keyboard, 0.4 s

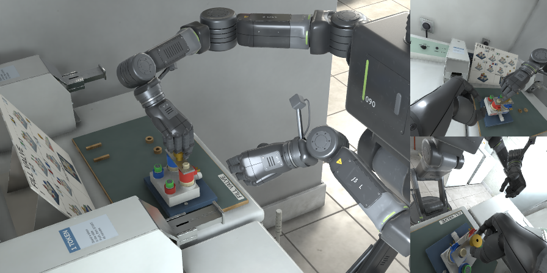R -95 999 1314, 0 100 0, 78 0 -63, 15, tips 15 26 125, 15 67 126, 6 43 74, -10 40 66, -21 39 60. L 43 927 1183, -43 58 69, 85 0 53, 6, tips 15 -31 124, 15 -63 126, 6 -43 74, -10 -40 66, -21 -39 59. Base. Camera 1141, -2 59 81, 100 3 0

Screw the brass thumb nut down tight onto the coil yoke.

R> e11 x15 thumb 1 16 -5 index 2 -13 -5 middle 0 0 -2 ring 0 0 -2 little 0 1 -3
